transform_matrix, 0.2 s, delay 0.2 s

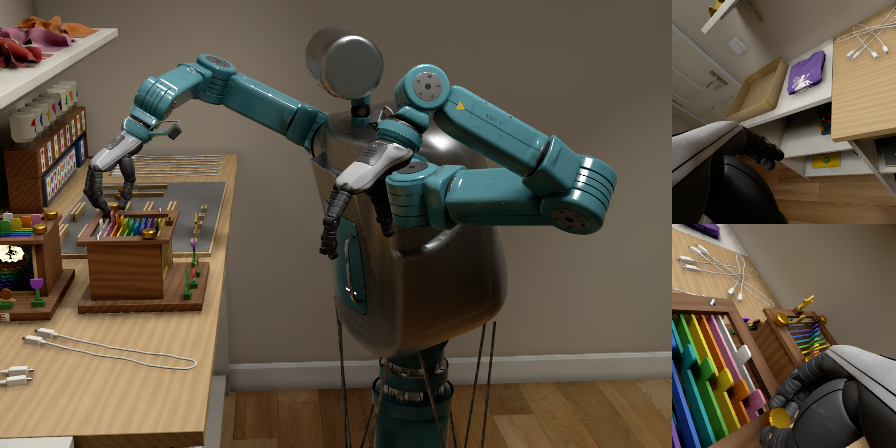R 583 -139 153, -1 0 -100, 98 22 -1, 16, tips 16 33 124, 24 63 125, 6 65 125. L 297 469 246, 0 0 -100, -91 -42 0, 96, tips 15 12 123, 21 -106 124, 4 -106 125. Base. Camera 705 1598 638, -30 -91 -30, -95 31 1
right matrix: -0.220 0.976 -0.007 0.583 0.976 0.220 0.001 -0.139 0.003 -0.006 -1.000 0.153; gripper: 0.016; thumb: 0.016 0.033 0.124; index: 0.024 0.063 0.125; middle: 0.006 0.065 0.125
left matrix: 0.423 -0.906 -0.001 0.297 -0.906 -0.423 -0.001 0.469 0.001 0.002 -1.000 0.246; gripper: 0.096; thumb: 0.015 0.012 0.123; index: 0.021 -0.106 0.124; middle: 0.004 -0.106 0.125
base: 0.000 0.000 0.000

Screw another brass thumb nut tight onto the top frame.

right matrix: 0.631 0.776 0.002 0.584 0.776 -0.631 0.002 -0.138 0.003 0.000 -1.000 0.154; gripper: 0.002; thumb: 0.015 0.044 0.121; index: 0.023 0.059 0.124; middle: 0.006 0.058 0.123
left matrix: 0.422 -0.906 -0.002 0.297 -0.906 -0.422 -0.002 0.469 0.001 0.002 -1.000 0.246
